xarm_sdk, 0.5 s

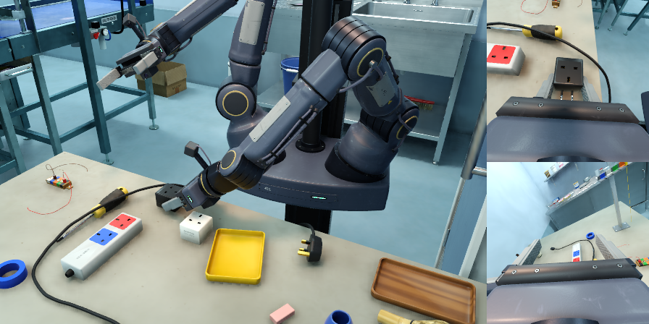R 311 -395 289, 99 -2 -14, -8 -90 -42, 110. L 372 -254 23, -15 -78 -60, -98 18 1, 49. Camera 1098 143 591, -83 -26 -50, -30 95 0
right.set_servo_cartesian([310.8, -395.1, 289.5, -108.7, -63.5, -74.4])
right.set_gripper_position(850)
left.set_servo_cartesian([372.3, -253.9, 22.7, 179.4, -52.8, -100.0])
left.set_gripper_position(382)

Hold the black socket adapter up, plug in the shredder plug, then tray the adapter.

right.set_servo_cartesian([337.6, -352.1, 262.7, -134.6, -69.2, -39.8])
right.set_gripper_position(492)
left.set_servo_cartesian([399.9, -227.4, 97.1, 181.8, -52.9, -102.0])
left.set_gripper_position(306)
